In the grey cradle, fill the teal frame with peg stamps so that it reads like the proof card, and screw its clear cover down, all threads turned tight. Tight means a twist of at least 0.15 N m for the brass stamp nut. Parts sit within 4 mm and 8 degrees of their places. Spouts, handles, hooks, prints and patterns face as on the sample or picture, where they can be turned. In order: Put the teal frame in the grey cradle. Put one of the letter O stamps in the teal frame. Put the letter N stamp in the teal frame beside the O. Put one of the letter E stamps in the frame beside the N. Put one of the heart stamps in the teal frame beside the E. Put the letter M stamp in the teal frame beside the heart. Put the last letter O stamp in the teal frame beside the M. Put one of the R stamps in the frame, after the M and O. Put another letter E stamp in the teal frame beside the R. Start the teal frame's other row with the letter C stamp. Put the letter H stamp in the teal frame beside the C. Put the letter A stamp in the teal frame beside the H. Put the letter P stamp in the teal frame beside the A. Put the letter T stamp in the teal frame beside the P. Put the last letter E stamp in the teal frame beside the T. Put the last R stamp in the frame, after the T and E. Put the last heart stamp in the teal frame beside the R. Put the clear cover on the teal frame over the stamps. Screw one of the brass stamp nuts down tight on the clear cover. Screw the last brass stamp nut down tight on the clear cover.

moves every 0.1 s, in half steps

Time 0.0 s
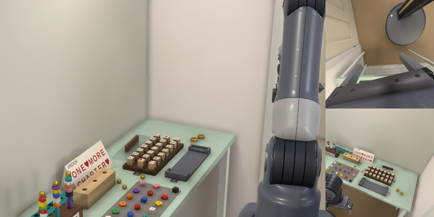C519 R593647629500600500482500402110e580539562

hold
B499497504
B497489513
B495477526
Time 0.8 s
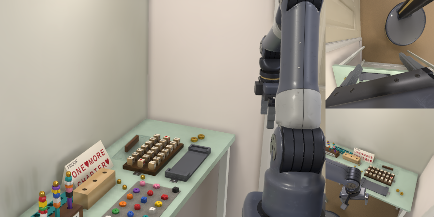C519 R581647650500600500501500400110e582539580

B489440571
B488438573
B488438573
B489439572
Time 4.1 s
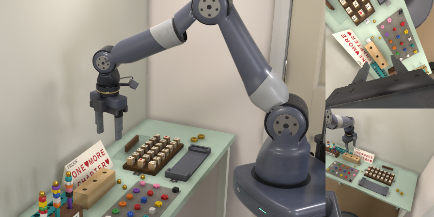C519 R459652622501600500578500438065e532551607

R398506419498484500500
R400506419500484502500
R400506417500482502500
R403504422500484502500
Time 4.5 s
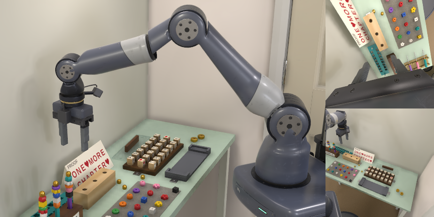C519 R437654605501600500586499448065e516564600

R411506429500486502500
R426516440500488502500
R442532454498490502500
R466558474498494502500
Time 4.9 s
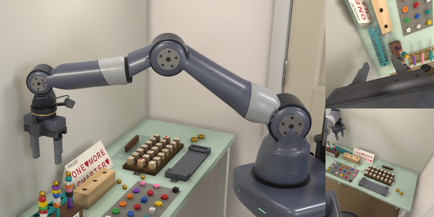C519 R421659593501600500590499456065e504582594

R485586488
R496598496
R500598500
R502584502
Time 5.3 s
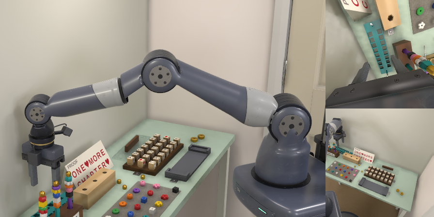C519 R420681592501600500590499456065e499593593

R502566502
R502542500
R502524500
R502508500
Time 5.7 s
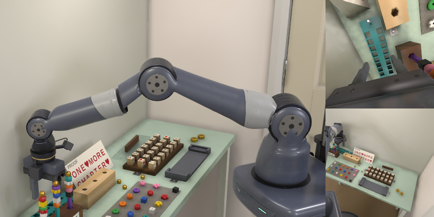C519 R420689592500600500590500456065e497598593

hold
R502498500
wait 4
R504496500
hold
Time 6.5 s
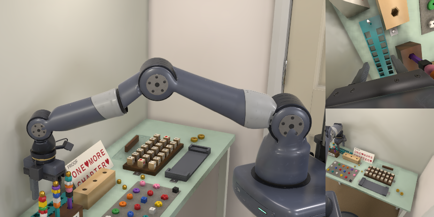C519 R420689592500600500590500456065e497598593

hold
hold
R506514501
R512530499502498500500
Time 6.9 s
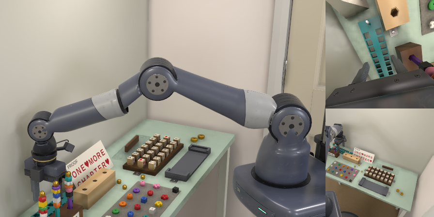C519 R421692592500600500590500456065e497598593

R510538501
R504538500
R502530500
R502518500
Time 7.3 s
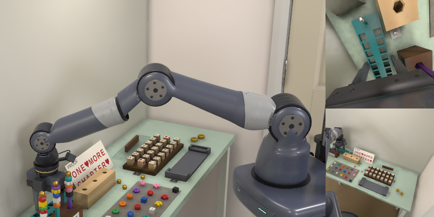C519 R421699592501600501590500457065e496602593

hold
hold
R500498500500502500460
R502498500500502500460
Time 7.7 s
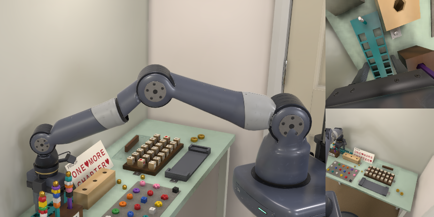C519 R421700592501600501590500456060e496603593

R502498500500500500460
R502498500500498502490
R502498500500500502490
R502498500500500500490
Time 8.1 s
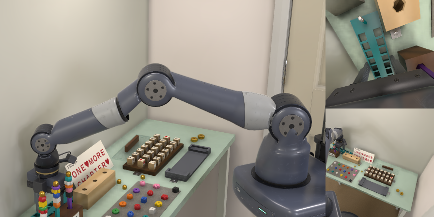C519 R421700592500600501590500456059e496602593

hold
hold
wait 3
R496478498
R492456495
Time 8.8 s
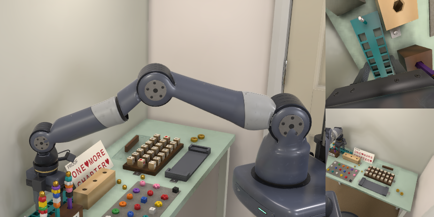C519 R421697592500600501590500456059e496602593

R494428495
R500410500
R504404504
R507412511
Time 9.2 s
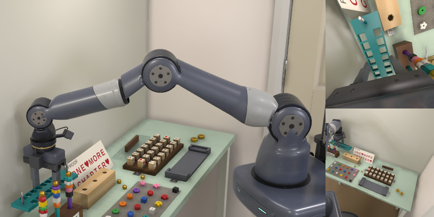C519 R421678592500600501590500456059e499592593

R515436530
R525458553
R539484576500500500500
R553498590
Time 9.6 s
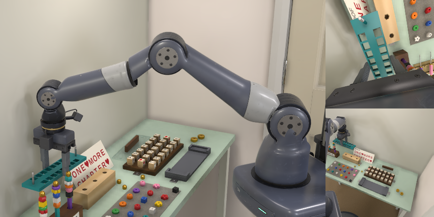C519 R427671605500600501590500457059e504582598

R568506585502498502500
R579506574
R585506569
R588506565502500500500
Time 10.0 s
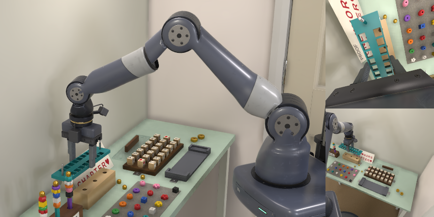C519 R444673621499600501590502457059e513569607

R588506563
R590506563502498502500
R588506563504498502500
R590506565
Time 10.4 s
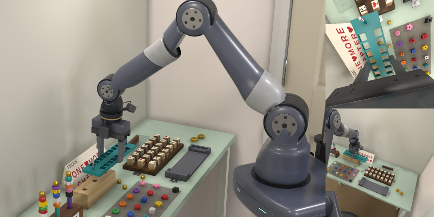C519 R464675635497600503591504458059e523560613

R586508563
R586508563502498500500
R586506563
R588506563502500502500
